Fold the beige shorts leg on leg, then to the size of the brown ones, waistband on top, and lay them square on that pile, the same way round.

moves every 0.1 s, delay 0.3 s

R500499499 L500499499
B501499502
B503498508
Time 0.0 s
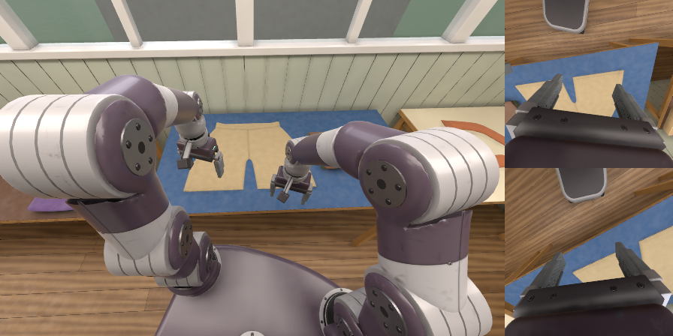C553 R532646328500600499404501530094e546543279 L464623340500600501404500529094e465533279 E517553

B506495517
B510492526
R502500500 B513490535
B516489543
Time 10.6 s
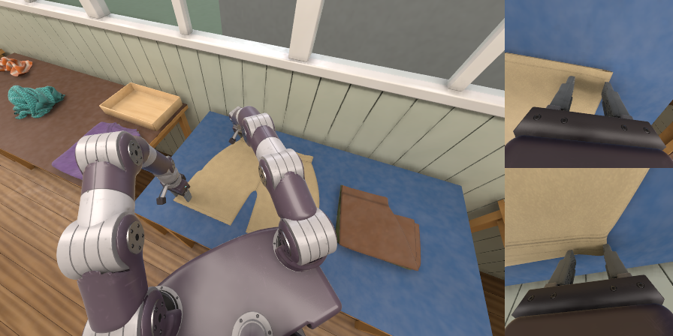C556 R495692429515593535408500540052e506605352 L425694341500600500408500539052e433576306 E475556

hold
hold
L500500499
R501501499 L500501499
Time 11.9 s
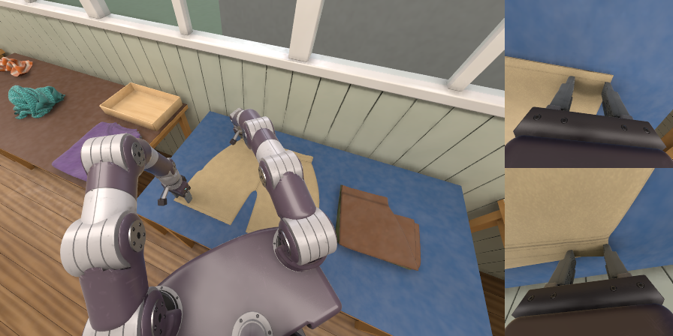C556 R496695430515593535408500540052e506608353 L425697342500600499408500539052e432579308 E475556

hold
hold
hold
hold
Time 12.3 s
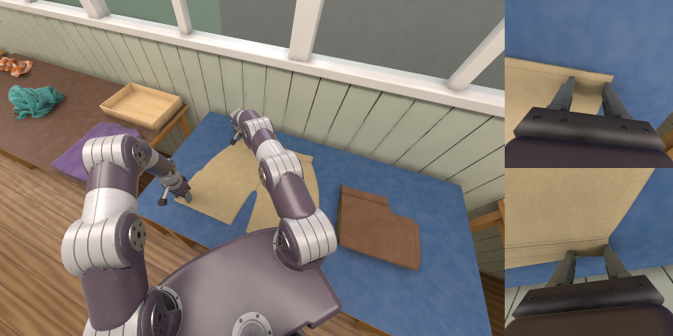C556 R496695430515593535408500540052e506608353 L425698342500600500408500539052e432580308 E475556

hold
R500502499500500500490 L500502499500500500490
R500502499500500500490 L500502499500500500490
R500503500500500500490 L500502499500500500490
R501502499500500500490 L500502499500500500490
R501502499500500501490 L500502499500500500490
R500503499500500501490 L500502499500500500490
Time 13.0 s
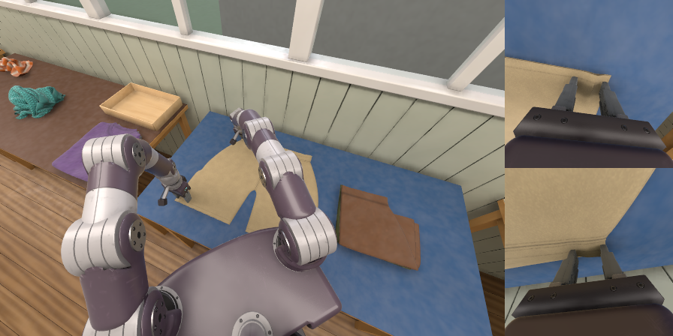C556 R496695430515593535408500540043e506609353 L425698342500600500408500539042e432580308 E475556

R500502499500500500490 L500502499500500500490
R500502499500500500490 L499502498500500500490
R501503499500500500491 L499502498500500500490
R501503499500500500493 L500502498500500501493
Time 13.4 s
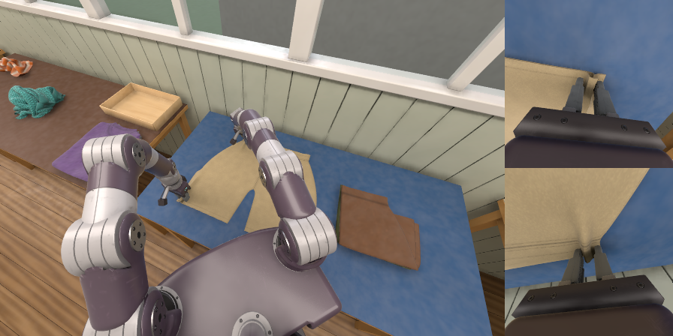C556 R496695431514593535408499540023e506608353 L425698342500600500408500539023e432580308 E475556

R501502499500500500495 L500502498500500501493
L500502498499500500494
R501503499 L500502498499500500494
L500502498500500500495
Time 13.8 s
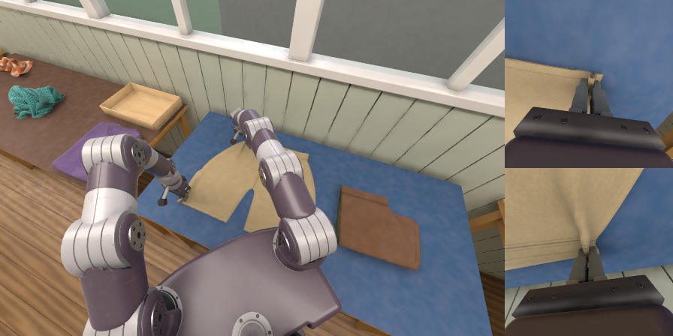C556 R496695431514593535408499540008e506608353 L425698342500600500408500539011e432580308 E475556

hold
L500503498
R501502499
L500502498
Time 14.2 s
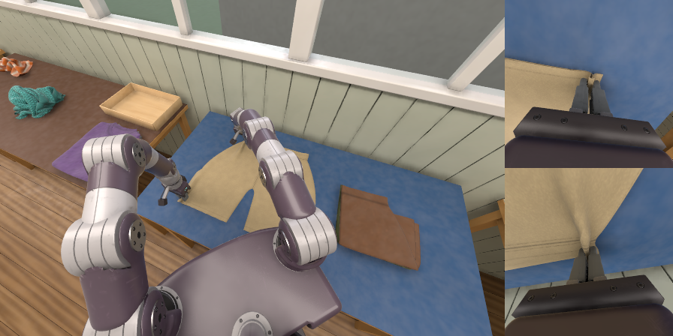C556 R496695431514593535408499540007e506608353 L425698342500600500408500539010e432580308 E475556

hold
R501503499
hold
R501502499
hold
L500503498
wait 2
R501501499 L500498498
R501499499 L501494498
R502497499501500501500 L502489499
R502495499501499502500 L503484499
R502493499501499502500 L504481498
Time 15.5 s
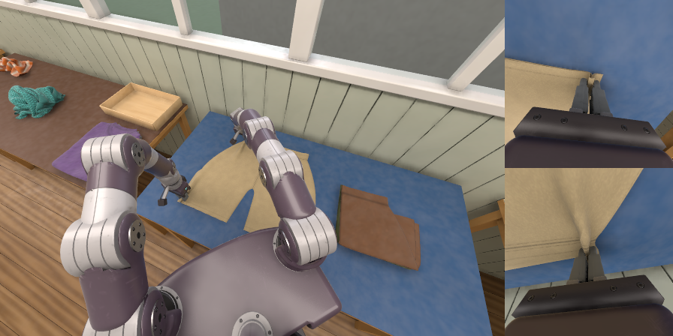C556 R496695430514593534408499540007e507608353 L425697342500600500408500539010e432579308 E475556

R502492499502500502500 L505480498
R502491499502500502500 L506479498
R502490499502500503500 L507477498
R502491499501500503500 L508476497
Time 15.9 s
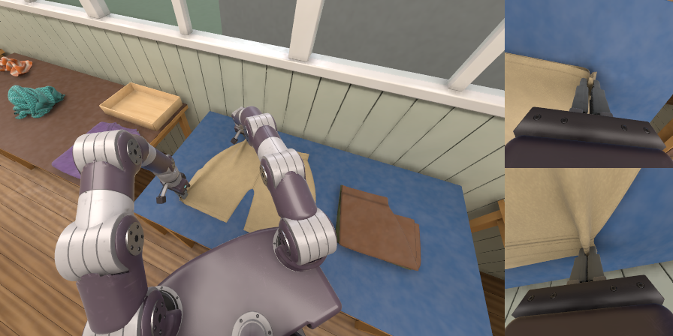C556 R496693430512593535408497539006e508605353 L426692342500600500408500539010e433574305 E475556

R502491499501500504500 L509476497500500501500
R502491500502500505500 L511476496500500503500
R503491500503500505500 L513476496501500503500
R503491499503500505500 L516476494501500503500
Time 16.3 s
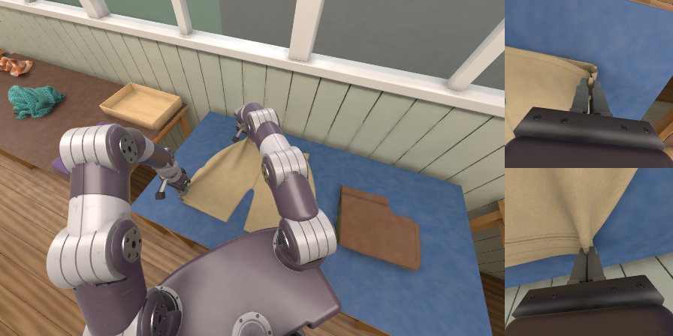C556 R497690430508592537408492539006e509600352 L429681341500600500408500539010e436567301 E475556

R503491499502500505500 L518476494501501504500
R503492499502500506500 L520477493501501504500
R503493499503500506500 L522478492501500503500
R503493499503500505500 L523479492501500503500
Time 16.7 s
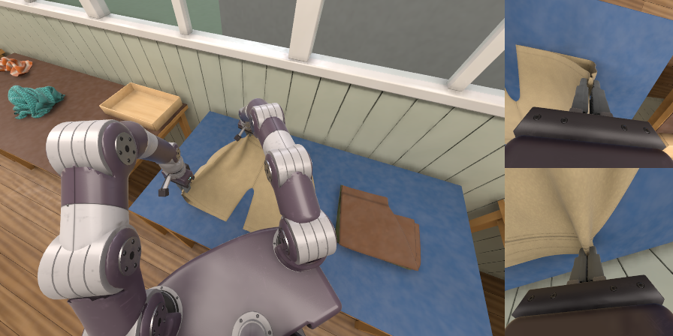C556 R498686430501591541409484538006e512595352 L436671339495600502408494539010e441559296 E475556

R503493499502500504500 L523480492501500503500
R503494500502500504500 L522482492501500502500
R504495499502500504500 L522483492501500502500
R503495499502500504500 L520485493501500502500
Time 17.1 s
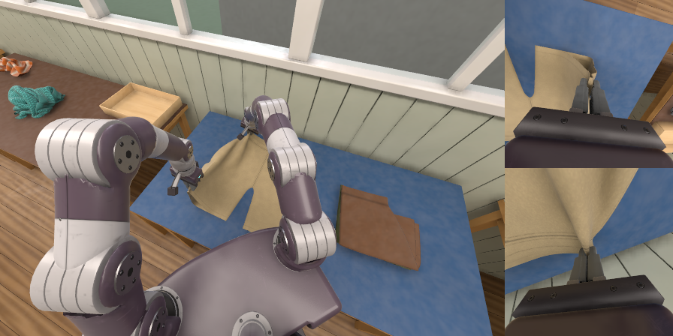C556 R499684430494590544411475538006e515591351 L445661337489599504409488539010e448552289 E475556

R503495499501500504500 L518487493500500502500
R502497499501500503500 L516489494500500501500
R502497500 L513491495501500501500
R501498499501500501500 L507495496
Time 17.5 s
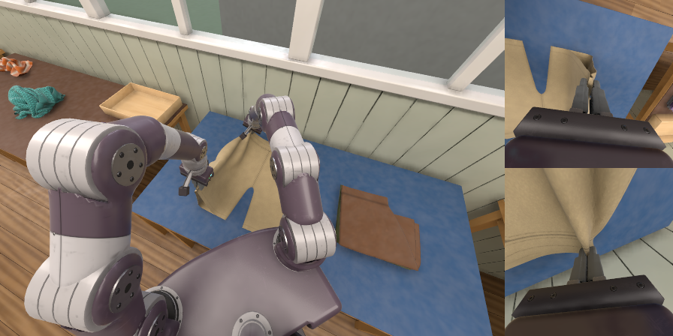C556 R501682430488588546412469537006e517588351 L454655334485599506409484539010e454548283 E475556

hold
hold
hold
hold
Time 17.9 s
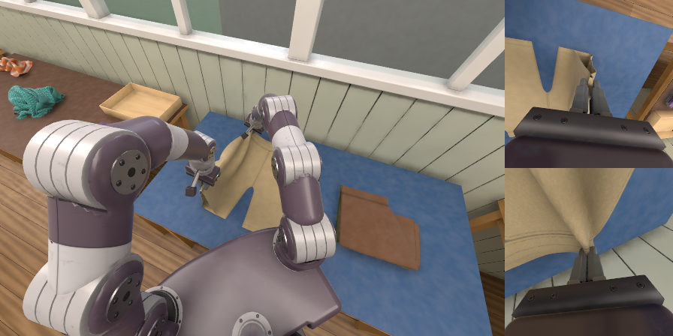C556 R501682430486587547413466537006e519588351 L459652333484598507410482539010e457546280 E475556

hold
hold
hold
hold
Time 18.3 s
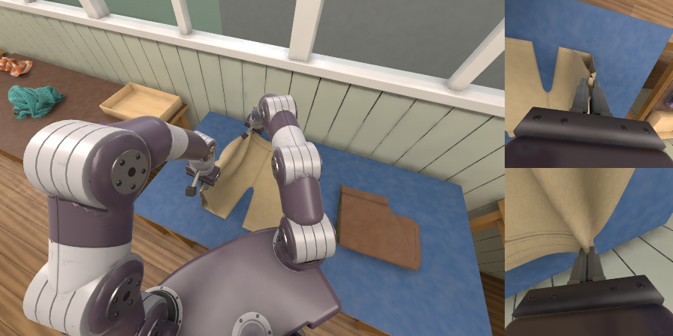C556 R501682430486587547413466537006e519588351 L459652333484598506409483539010e457546280 E475556

hold
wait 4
B496497500
B488491500
B477484500
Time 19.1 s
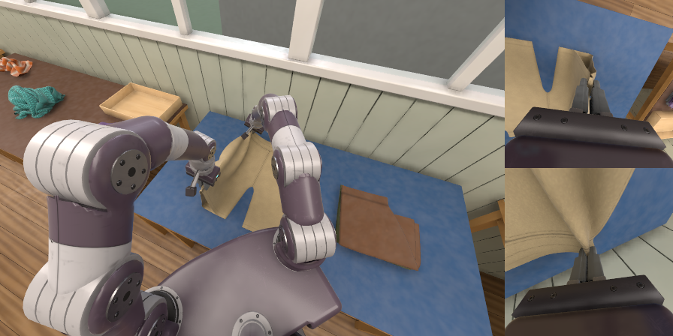C556 R501682430486587547413466537006e519588351 L459652333484598507409483539010e457546280 E475556

B467477500
B458470500
B452466500
B449464500
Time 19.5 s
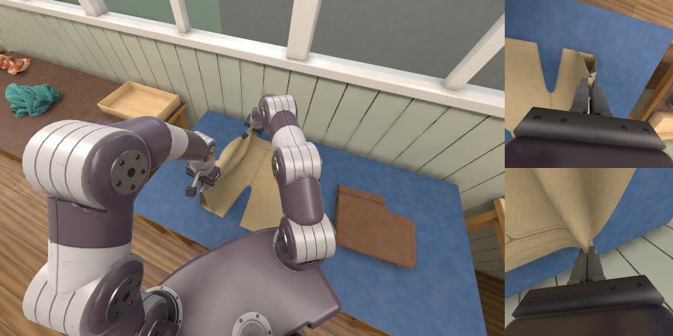C557 R502682429486587547413467537006e521587349 L460652332485599506409483539010e459546279 E475556

B449464500
B451465500
B455468499
B462473499
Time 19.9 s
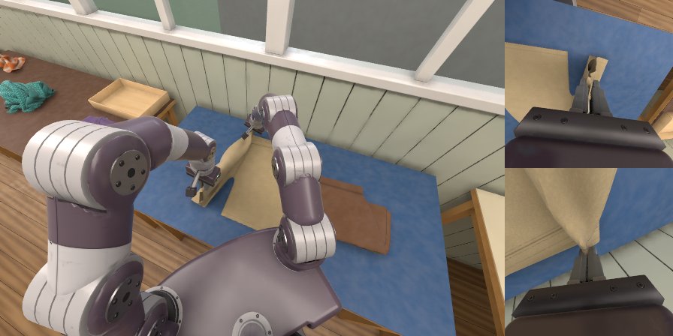C556 R502682430486587547413466537006e519587350 L459652333484598507410483539010e457546280 E475556

B471480500
B482488500
hold
hold
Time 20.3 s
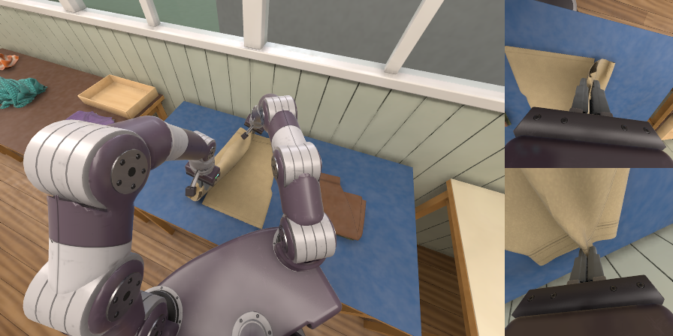C556 R501682431486587547413466536006e517588351 L458652333484598507410482539010e455546281 E475556

hold
R500499500
hold
hold
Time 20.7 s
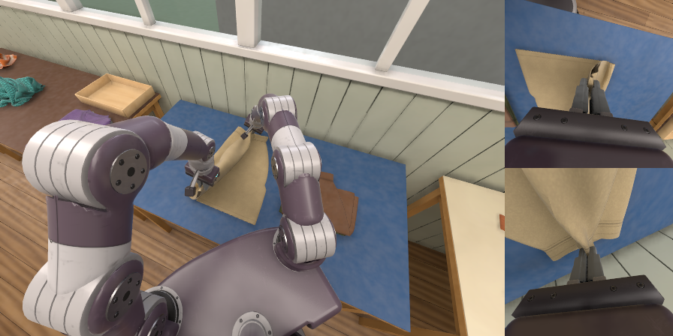C556 R501682430486587547413466536006e518588351 L458652333484598507409483539010e456546281 E475556

hold
hold
hold
hold
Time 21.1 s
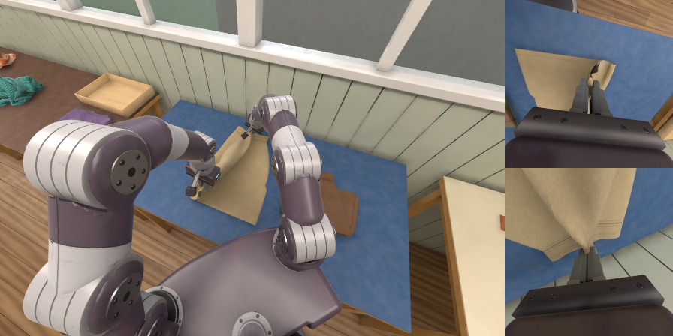C556 R501682430486587547413466537006e518587351 L459652333484598507410483539010e456546281 E475556

L501499498
R501499499501500501500 L504501497500500501500
R501499500501500502500 L507503497
R502499500501500503500 L510504496500500502500
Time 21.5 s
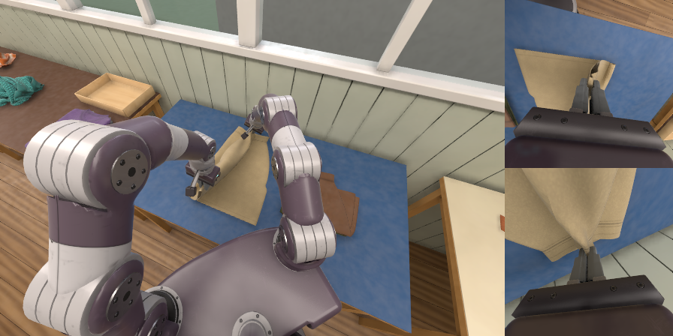C556 R501682430486587547413466537006e519588350 L459652333484598506409483539010e457546280 E475556

R502500500501500503500 L512505495501500503500
R503500500502500503500 L515507495501500503500
R503499500502500504500 L516508495501500503500
R503500500502500505500 L517510494500499503500
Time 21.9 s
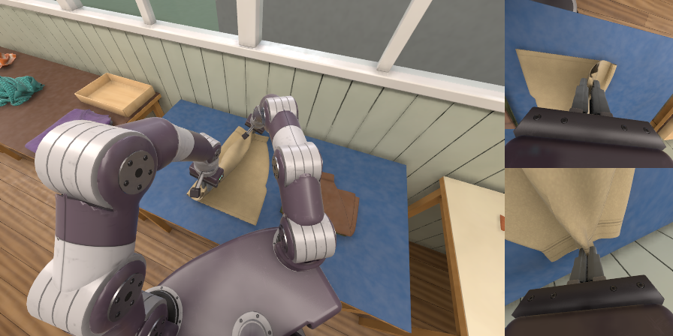C556 R502682431483586548414464536006e520588350 L462653332482598506410481539010e459547281 E475556

R503501501502500505500 L518511494500499504500
R503501501502501505490 L518512494501500504500
R503501501503500506500 L518513494501500504500
R502501500503500506500 L517515494501499504500
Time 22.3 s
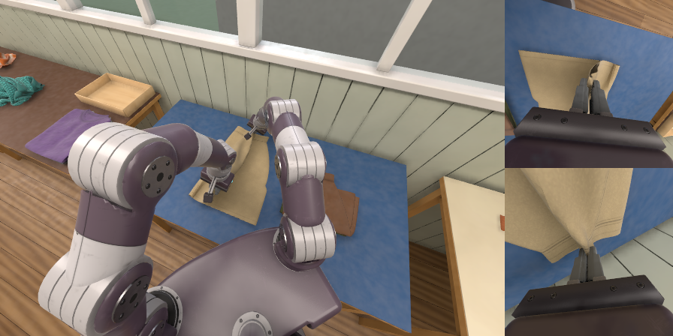C556 R503682431478584550416458535006e522590350 L469657330477597507411476538010e465550283 E475556

R503502500503500506500 L517516494500499505500
R503502500503500506500 L516516494500500505500
R503503500503500506500 L515517494501500504500
R502502500502500506500 L513518494501499504500
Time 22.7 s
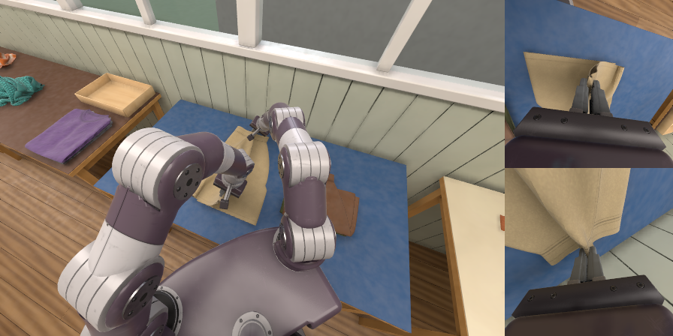C556 R504683432472580553420450534005e525595347 L477663329470595507412469537010e472555285 E475556

R502502499502500505500 L512519494500499505500
R502503499502500505500e505509500 L512519495500500505500
R502504500503500505500 L511520496501500504500
R502504499503500504500 L510520496501499504500
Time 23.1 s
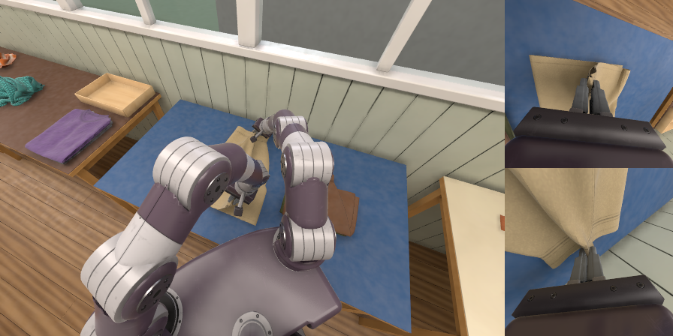C556 R505685433466576555424443532005e528600345 L482670327464593507414464536010e481562287 E475556

R502504499502500504500 L509519496500499504500
R501503499502500504500 L508518496500500503500
R501504499502501504500 L506518496500500503500
R501503499502501504500 L505516497501500503500
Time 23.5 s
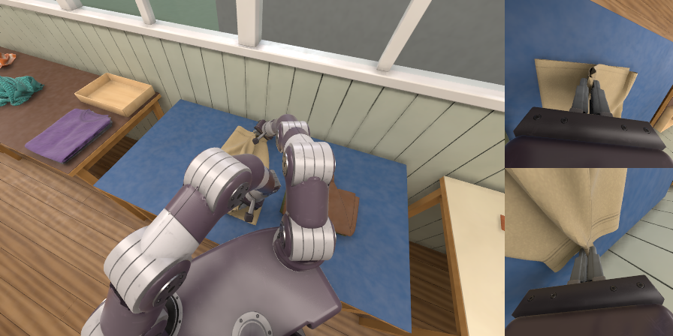C556 R506687433460571558429436529005e530604344 L488680325456590507417456535010e488571289 E475556

R501503499501500503500 L504514498501499503500
R501502499501500502500 L503512498
R500501499501500502500 L502510497500500501500
R500500499 L501505498
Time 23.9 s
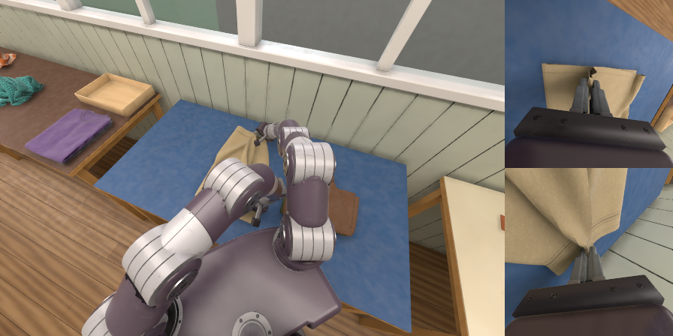C556 R507688433457568560433432529005e532608343 L491687324452587506419453535010e493580290 E475556

L500501498
hold
L500499499
hold
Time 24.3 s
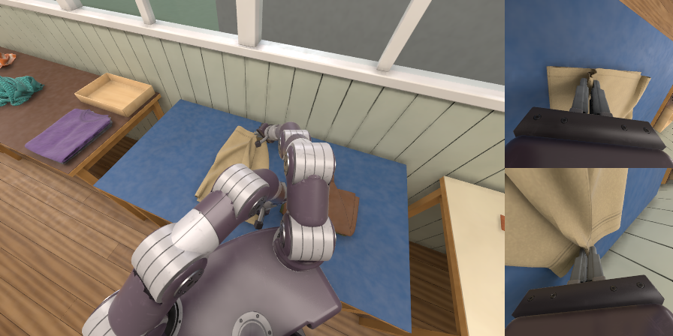C556 R507690433454566560435429528005e532610343 L492692324449586507420450534010e496584291 E475556

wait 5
L501500497498499498500
L503500496496499496500
L504500495495499494500
L504500494494499492500
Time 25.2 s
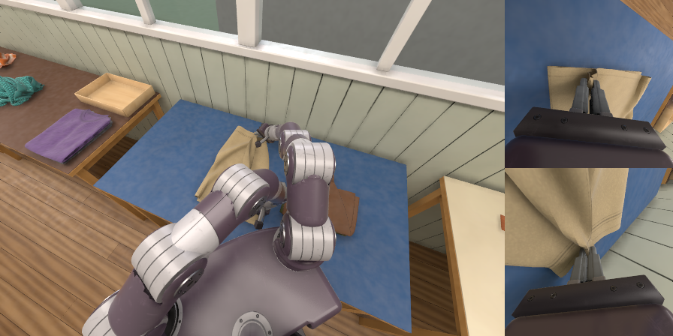C556 R507690433454566560435429528005e532610343 L492692324449586506420451534010e496584291 E475556

L503500494494499492500
L503499495495499494500
hold
hold
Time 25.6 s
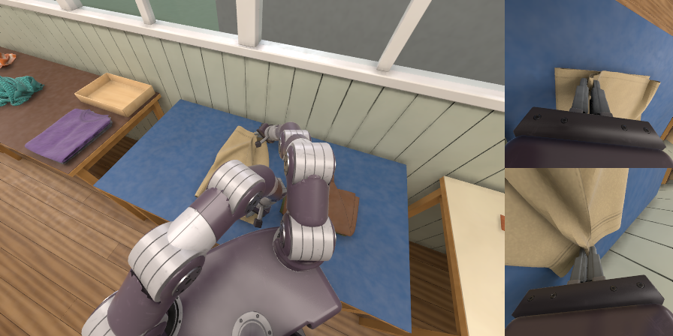C556 R507690433454566560435429528005e532610343 L494692322456590500416459536010e494583292 E475556

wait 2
L499500498
L499500497
L499500497
hold
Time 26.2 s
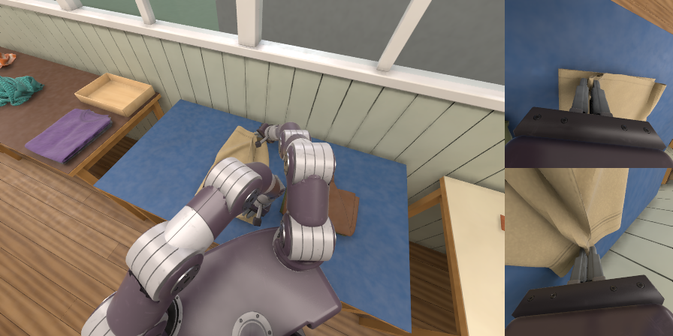C556 R507690433454566560435429528005e533610343 L495692321461592496414465537010e492582293 E475556

hold
R499499499500500500517 L499499499500500500516
hold
hold
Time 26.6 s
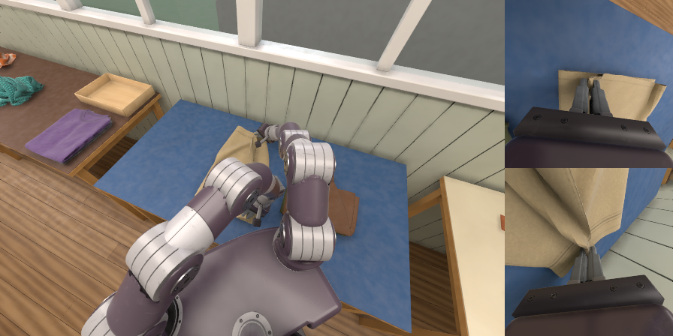C556 R507690433454566560435429528005e533610343 L495693321461592496414465537010e492582293 E475556

R500498499
hold
hold
hold
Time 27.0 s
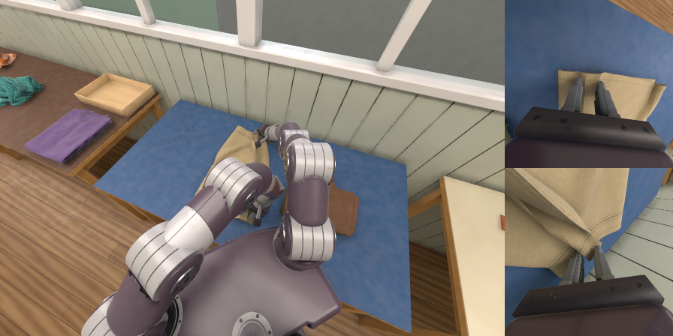C556 R507690433454566560435429528022e532610343 L495692321461592496414465537026e492582293 E475556

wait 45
L500499498
R501499497 L501499498499500498500
R504499496500500499500 L503499497498500497500
R506498496500500498500 L505500497497499496500
R508498495499500498500 L507500496496499494500
R509499495499500498500 L507500495495500493500
R510499494499500497500 L508499495495500493500
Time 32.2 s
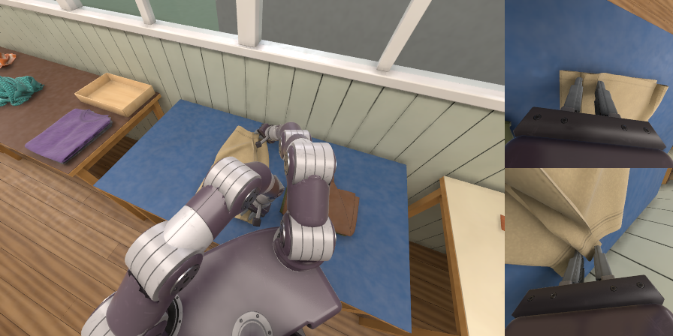C556 R508690433455566560435430528022e533610343 L495692320463593494413468537026e492581293 E475556

R511499493499500497500 L509499495495500492500
R512498493499500497500 L510499494494499491500
R512499493498500497500 L510500494494499491500
R512498493498500497500 L511500495494500491500
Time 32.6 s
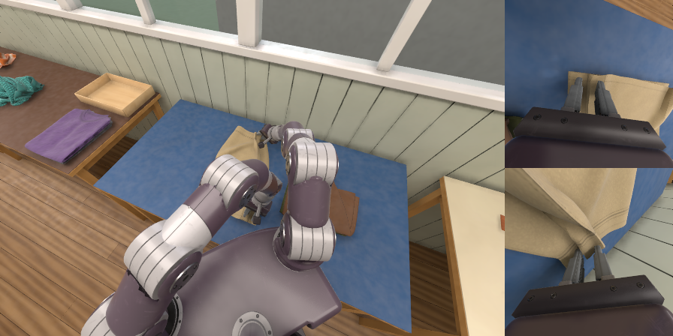C556 R512690431457568559432432529022e534608342 L499693319471595488410478539026e490581294 E475556

R512499493499500497500 L511500495494500491500
R512499493499500496500 L510499494494500491500
R512498493499500496500 L509499494494500492500
R511498493499500497500 L508500494494499493500
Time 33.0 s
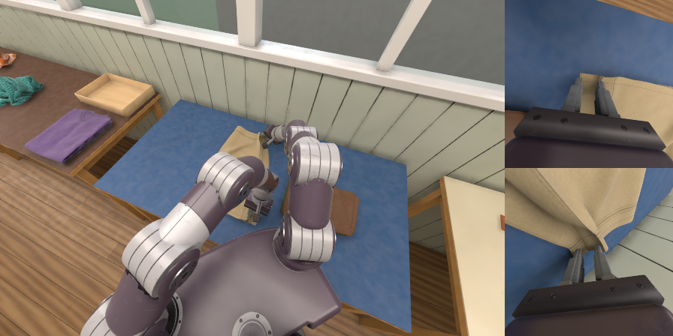C556 R517690428460571558429436530022e536605341 L503693317484596479408493540026e488581296 E475556

R510499494499500498500 L508500495495499493500
R509500495498500498500 L507500496496500493500
R507499496499500498500 L506499497496500494500
R505498496500500498500 L505499497497500496500
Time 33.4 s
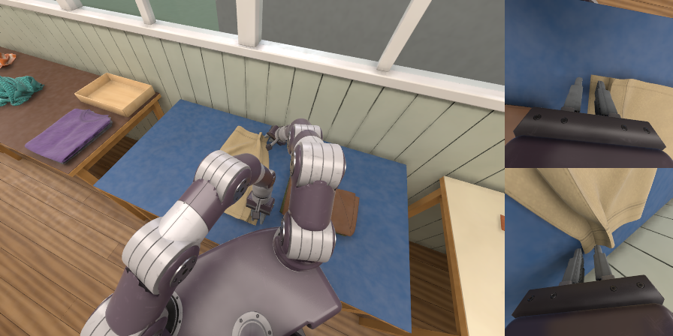C556 R522690426463574557426440531022e538603340 L507693315495595471408507539026e487582297 E475556

R503498497 L502499497498500498500
hold
hold
hold
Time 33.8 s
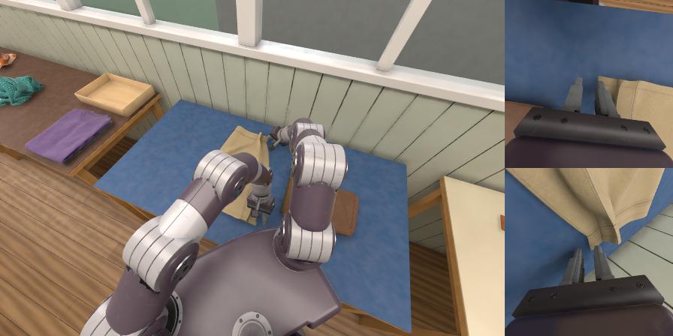C556 R525690425465575556425442532022e539601340 L510693314502594466409516539026e486583299 E475556

R499494498499500499518 L498494500501500499514
R499489498499500498500 L497488500
R498484498499500497500 L495482501502499499500
R497482497498500496500 L493479501
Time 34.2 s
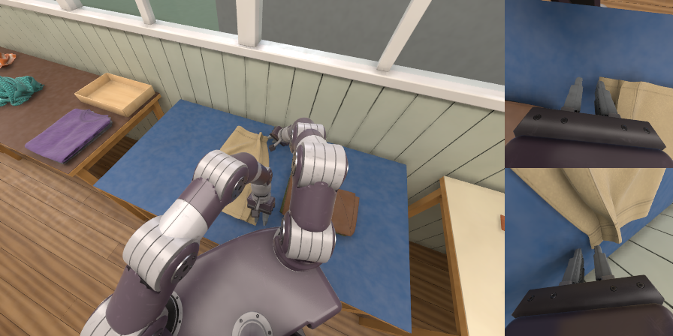C556 R526690424466576555425443532022e539601340 L510693314503594465409517538026e486583299 E475556

R497481497498500496500 L491476503502500500500
R496481498498500495500 L489476504502500499500
R495484498497500495500 L487476505503499499500
R494487498497500495500 L485477505504499499500
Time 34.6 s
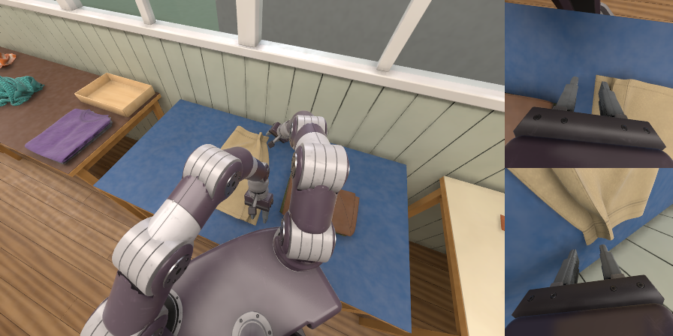C556 R525684424469579554422447533040e538595340 L508685315505594467409518538040e483577297 E475556

R492489498497499495500 L483478506504499498500
R491490499497499495500 L481479508505499498500
R489492500497499496500 L479481509506499498500
R487494500497499496500 L478484509506499498500
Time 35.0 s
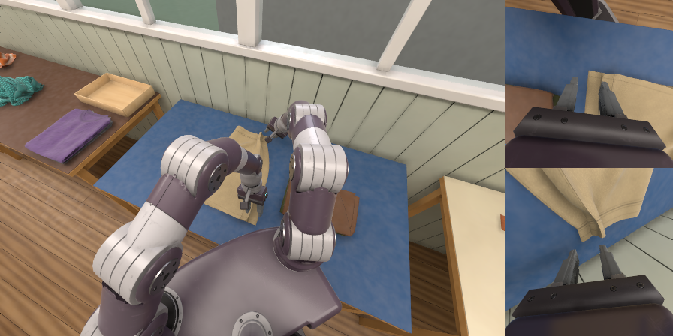C556 R524678423475582551419453535040e535586341 L503677317507596471409518538040e478568294 E475556

R487494501497500496500 L479486509505499498500
R488496501498500496500 L481488508504500499500
R490497501499499497500 L483491507504500499500
R492497501499499498500 L486493506503499499500
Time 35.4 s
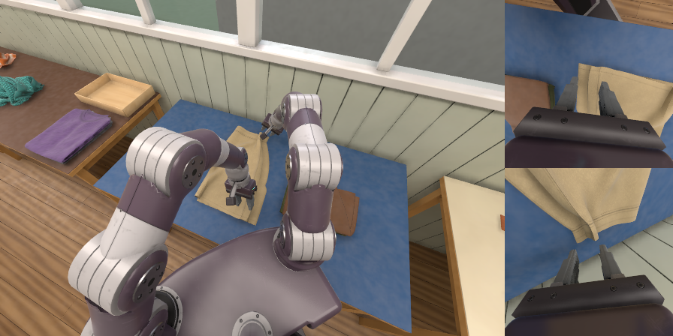C556 R519675423480587546415462536040e531581344 L494668322511597480409518538040e470560291 E475556

R495498500499500499500 L492496502
hold
L500499499
hold
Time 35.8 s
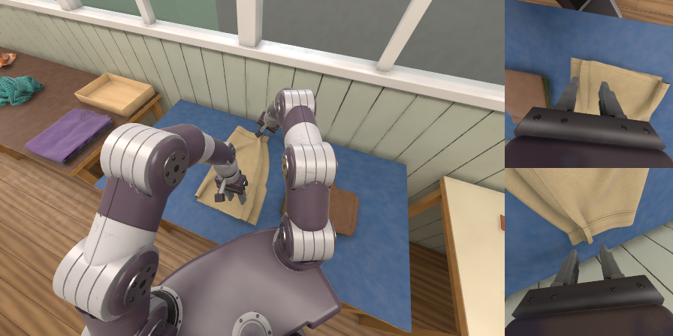C556 R516674424484588544413466536040e528579346 L488665325513598485409518538040e464556289 E475556

R500499497500500500520 L500500499501501500522
R499499492499499499500 L501503499
R498499486497497498500 L503506499501500501500
R497500480496496497500 L505509499501500502500
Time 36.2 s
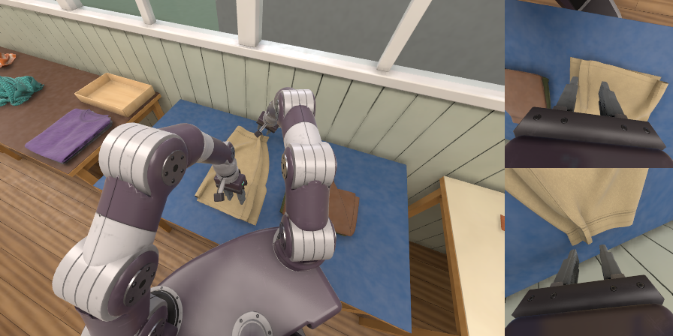C556 R515674424484589544413466537040e527579346 L487664325513598485409518538040e464556289 E475556

R497501476495495496500 L506512499501501503500
R497503473494494495500 L506513499501501503500
R496504472493493494500 L507514500501501503500
R496505471493493494500 L507516500502502504500
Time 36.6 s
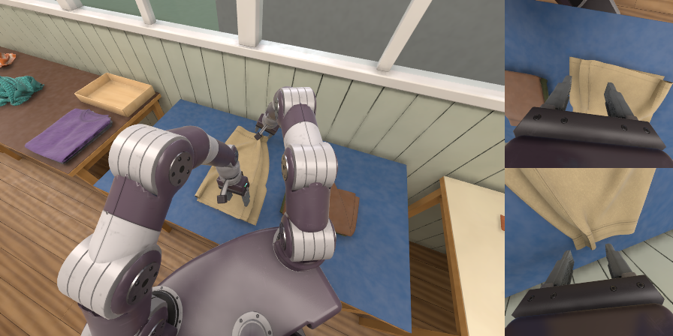C556 R515675419485590540411470535060e527577344 L488667325511598486409516539062e466558290 E475556

R496506472492493494500 L507517499502502504500
R496507473492492493500 L506517499502501504500
R496508476492492493500 L505516500502501504500
R496510479492492493500 L504516500502501504500
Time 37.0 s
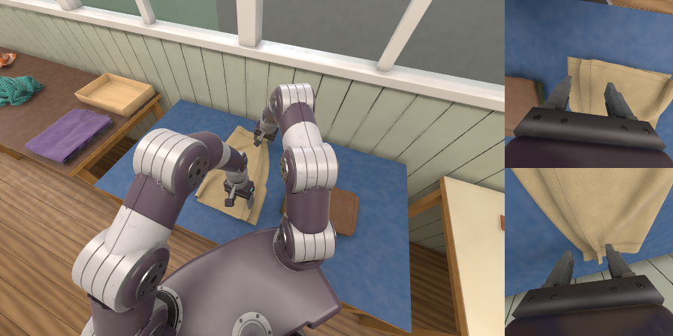C556 R513677406490595529406481528060e525573342 L492675326505599488409510541062e471562293 E475556

R496511483492492493500 L503516499502502504500
R496511486493493495500 L501516499502502503500
R497511489494495496500 L500515499501501502500
R497511492 L500513499501500501500
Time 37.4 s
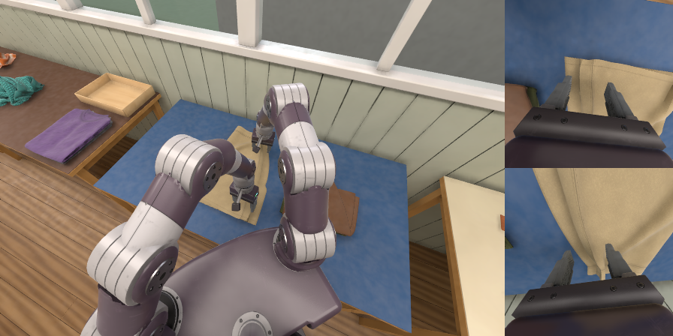C556 R512681397497599517402494518060e521573342 L494682326498599489410503543062e475568295 E475556

R497512493 L500512499
R497512495 L500510499
R498512495 L499509498
R499510497 L499507499
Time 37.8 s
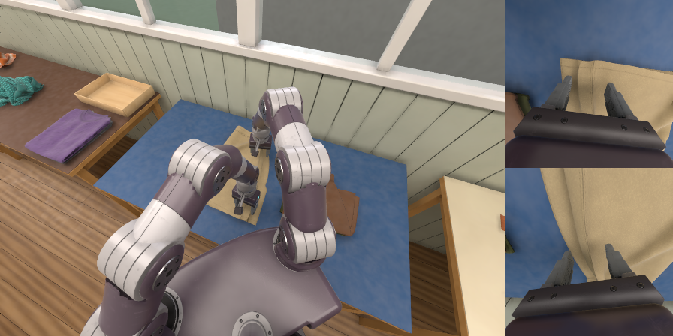C556 R511686394501599510401500512060e519577343 L494688326495599491410500544062e478573297 E475556

R500507499 L500505499
R500504499 L500503499
hold
hold
